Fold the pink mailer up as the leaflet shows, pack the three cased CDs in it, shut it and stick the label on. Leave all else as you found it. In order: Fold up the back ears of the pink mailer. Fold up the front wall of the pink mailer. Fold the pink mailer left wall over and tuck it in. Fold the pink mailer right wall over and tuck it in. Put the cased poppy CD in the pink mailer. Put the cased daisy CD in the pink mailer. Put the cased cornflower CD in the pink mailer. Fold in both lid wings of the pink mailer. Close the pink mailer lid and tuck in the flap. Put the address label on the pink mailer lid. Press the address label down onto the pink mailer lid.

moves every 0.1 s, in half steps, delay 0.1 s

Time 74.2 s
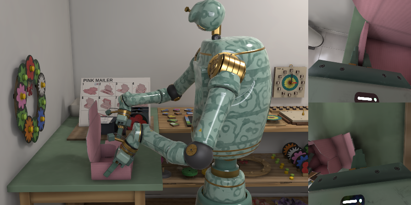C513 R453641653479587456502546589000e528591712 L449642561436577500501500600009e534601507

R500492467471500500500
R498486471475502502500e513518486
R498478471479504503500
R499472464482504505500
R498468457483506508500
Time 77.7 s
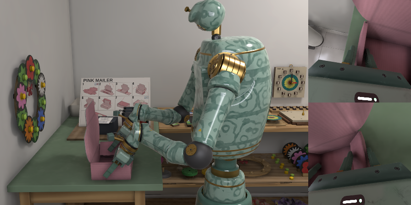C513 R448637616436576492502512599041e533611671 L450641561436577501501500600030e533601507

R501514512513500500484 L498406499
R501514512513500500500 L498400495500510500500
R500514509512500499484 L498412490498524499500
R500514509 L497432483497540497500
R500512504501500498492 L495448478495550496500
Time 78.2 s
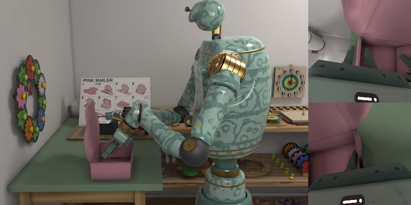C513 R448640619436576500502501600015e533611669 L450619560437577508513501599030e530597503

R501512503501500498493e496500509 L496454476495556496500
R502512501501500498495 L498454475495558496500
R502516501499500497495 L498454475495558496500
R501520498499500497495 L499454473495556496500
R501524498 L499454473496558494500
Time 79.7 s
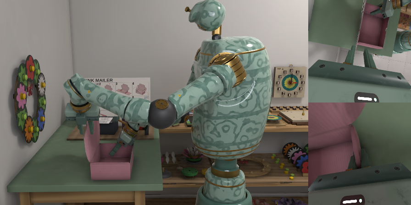C513 R449644619438578501502500600009e532611670 L436595550500586551600502498026e503566501

hold
hold
hold
hold
L496502498
L495502497
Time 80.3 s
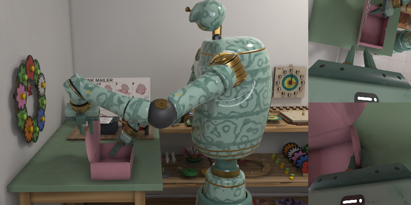C513 R449644619438578501502500600009e532611670 L436594550500586550600501498026e503565502

hold
hold
hold
R496512500497498505508
R496500500e499498513
R496498498e478486529 L498500499
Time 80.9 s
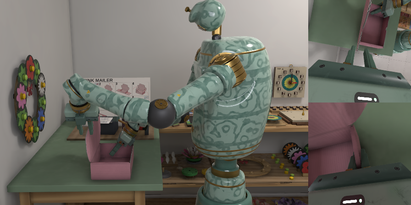C513 R449644619438578501502501600009e532611670 L436595550500586550600501498026e503565502

Re456472544
R499502502499500502500e447464548
Re444460545
R500504500e444456540
Re445450534
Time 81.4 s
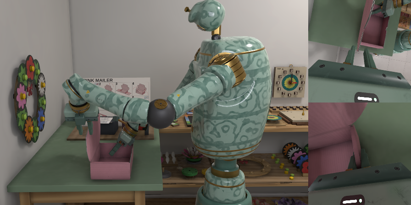C513 R448643619437578501502500600009e522604679 L436595550500586550600501498026e503565502

R502504501499500502521e447448529
R502498501e460458521
R501490503e481478513
R499456502e491486511
R500414500e487482509
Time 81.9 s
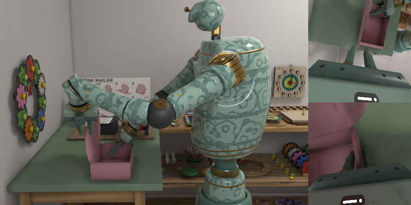C513 R448641619437577501502500600030e511594685 L436595550500586550600501498026e503565502

R508396512499500497500e485478517
R520406533501500489500e490478531
R535424558500500480500e498476547
R550438578500498471500e506470564
R558448590502498468500e510460575
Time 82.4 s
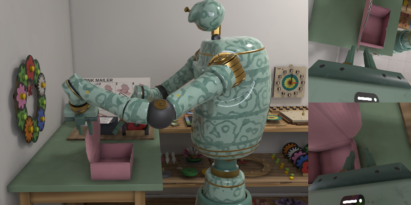C513 R454618628444583500502501600030e508588692 L436595550500586550600501498026e503565502

R560450594502500466500
R558454595501500465500
R553458599501500465510
R542470605502500468500
R528484612501500470500
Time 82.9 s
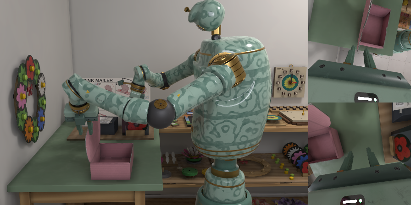C513 R468606653471596499501501600040e513575713 L436595550500586550600501498026e503565502

R517496616500500471500e558466566
R512502618501500474500
R509506619501500474500
R509506619500500476500
R507504589499500482500
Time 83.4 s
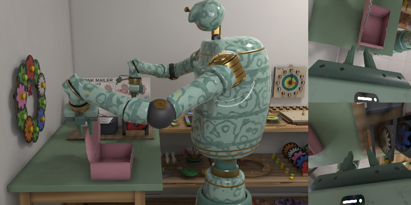C513 R472605684495600499501501600040e527565730 L436595550500586550600501498026e503565502

R503500541502500492500
hold
hold
R501506498
R502534501
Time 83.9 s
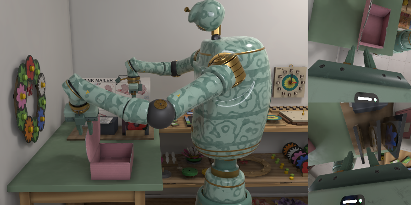C513 R473606692500600499500501600040e531561733 L436595550500586550600501498026e503565502

R504562502500502500500e512534492
R502566501
R502552501
R502528501
R501510498
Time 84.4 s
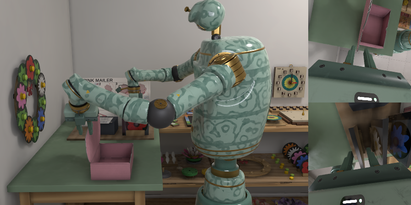C513 R473619692501600499501501600040e533568732 L436595550500586550600501498026e503565502

hold
R501498498500500500467
hold
hold
hold
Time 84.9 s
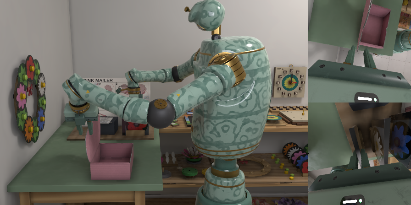C513 R473620692500600500501500600010e533569732 L436595550500586550600501498026e503565502

hold
R502498501500500500497
hold
R500498500500500500497
R500498500500500500497
R500498500500500500497
R502498501500500500497
R502498501500500500497
R501498498500500500497
R500472500500500500497
R500424500500500500497
R494402484501492503497
R485414456506480507497
